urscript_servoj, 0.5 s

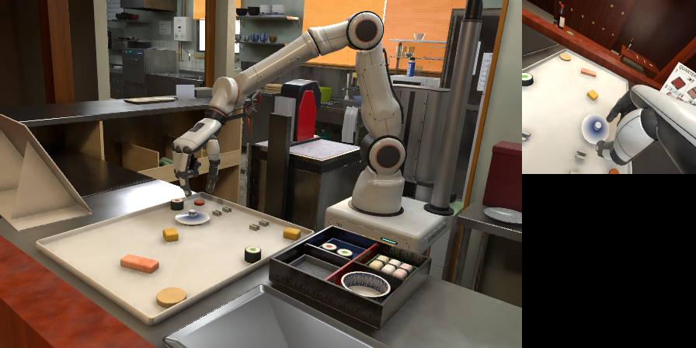R joints 50 10 113 36 48 -85, 505 -328 1020, 4 12 -99, 99 -14 3, 29, tips 21 31 177, 22 102 178, 9 61 105, -14 57 94, -30 56 84. Torso joints 531. Base. Camera 1295 524 1407, -75 -60 -28, -64 77 5
servoj([0.8768, 0.1779, 1.9662, 0.6228, 0.8316, -1.4877])
rq_move(200)
set_thumb([0.021, 0.031, 0.177])
set_index([0.022, 0.102, 0.178])
set_middle([0.009, 0.061, 0.105])
set_ring([-0.014, 0.057, 0.094])
set_little([-0.030, 0.056, 0.084])
set_torso([0.531])
set_base([0.000, 0.000, 0.0000])

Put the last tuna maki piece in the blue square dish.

servoj([0.9884, 0.4650, 1.6017, 0.4836, 1.0981, -1.5941])
rq_move(201)
set_thumb([0.022, 0.031, 0.177])
set_middle([0.008, 0.062, 0.105])
set_ring([-0.014, 0.057, 0.093])
